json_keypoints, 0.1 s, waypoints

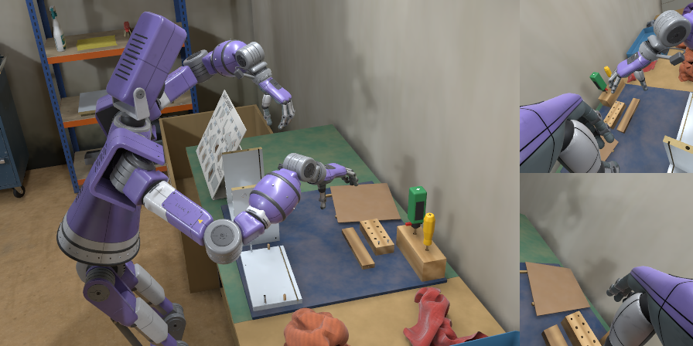R 613 -176 1076, 26 13 -96, 82 48 29, 96, tips 15 -12 123, 21 106 124, 4 106 125, -12 107 121. L 487 47 1225, -12 -3 -99, -81 59 8, 25, tips 14 -26 124, 22 -66 126, 4 -67 125, -12 -67 121. Base. Camera 154 -1611 1999, 14 86 -49, 98 -20 -6
{"right": {"points": [581.1, -191.3, 1190.7, 565.0, -203.6, 1059.0, 660.5, -147.4, 1093.1], "thumb": [15.1, -12.2, 123.0], "index": [21.5, 105.9, 124.1], "middle": [4.2, 106.3, 125.3], "ring": [-12.3, 106.7, 121.5]}, "left": {"points": [501.4, 51.0, 1344.0, 469.2, 60.7, 1226.6, 505.6, 34.2, 1223.2], "thumb": [13.9, -26.4, 123.7], "index": [22.1, -66.5, 126.1], "middle": [4.3, -66.7, 124.9], "ring": [-12.1, -66.6, 121.2]}, "base": [0.0, 0.0, 0.000]}

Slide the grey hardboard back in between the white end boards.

{"right": {"points": [613.9, -120.8, 1151.9, 618.9, -125.4, 1018.9, 701.9, -63.3, 1070.1], "thumb": [15.6, -12.5, 122.6], "index": [21.4, 106.0, 124.5], "middle": [4.2, 106.7, 125.2], "ring": [-12.3, 106.6, 121.5]}, "left": {"points": [530.9, 42.4, 1309.9, 495.5, 71.6, 1196.8, 521.9, 37.2, 1188.3], "thumb": [13.6, -26.4, 123.3], "index": [21.5, -66.3, 125.6], "middle": [4.3, -65.9, 125.1], "ring": [-12.1, -66.4, 121.2]}, "base": [-0.2, -0.2, 0.000]}
